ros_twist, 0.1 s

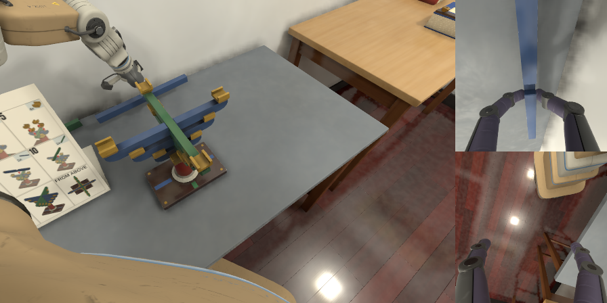R 339 -364 273, 0 0 -100, 21 98 0, 126, tips 0 -74 146, 0 74 147. L 534 508 67, 35 3 -94, 46 87 20, 11, tips 0 12 145, 0 -15 146. Base. Head 23 54. Camera 92 29 560, 53 22 -82, 39 -92 0

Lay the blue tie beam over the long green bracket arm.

right_twist: {linear: {x: 0.000, y: 0.000, z: 0.000}, angular: {x: 0.00, y: 0.00, z: 0.00}}
right_gripper: {position: 0.126}
right_thumb: {thumb_x: 0.000, thumb_y: 0.000, thumb_z: 0.000}
right_index: {index_x: 0.000, index_y: 0.000, index_z: 0.000}
left_twist: {linear: {x: -0.015, y: -0.036, z: 0.083}, angular: {x: 0.00, y: 0.00, z: 0.00}}
left_gripper: {position: 0.000}
left_thumb: {thumb_x: 0.000, thumb_y: 0.000, thumb_z: 0.000}
left_index: {index_x: 0.000, index_y: 0.000, index_z: 0.000}
cmd_vel: {linear: {x: 0.000, y: 0.000}, angular: {z: 0.00}}
head: {pan: 0.00, tilt: 0.00}
